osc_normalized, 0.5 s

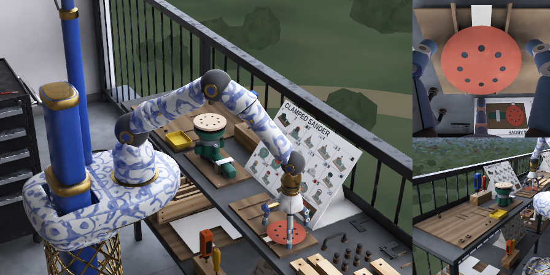R 406 -394 31, -1 1 -100, 50 86 0, 137, tips 0 -76 147, 66 38 147, -66 38 147. Base. Camera -596 -1667 1298, 42 76 -50, 87 -49 0

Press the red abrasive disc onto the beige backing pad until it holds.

[0.001, -0.001, -0.036, 0.000, 0.000, 0.000, -0.93, 0.000, -0.001, -0.007, 0.000, 0.000, 0.000, 0.000, 0.000, 0.000, 0.000, 0.000, 0.000]
